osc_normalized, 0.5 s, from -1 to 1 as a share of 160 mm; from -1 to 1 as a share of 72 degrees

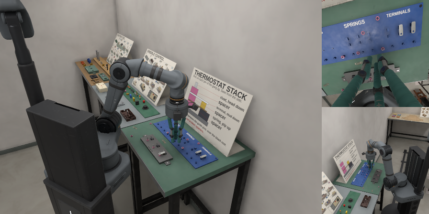R 302 -237 56, -1 0 -100, -4 -100 0, 19. Base. Camera -506 -617 713, 76 43 -48, 49 -87 -1

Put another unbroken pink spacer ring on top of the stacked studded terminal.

[0.393, -0.140, -0.056, 0.003, 0.002, -0.007, 0.71, 0.000, 0.000, 0.000]
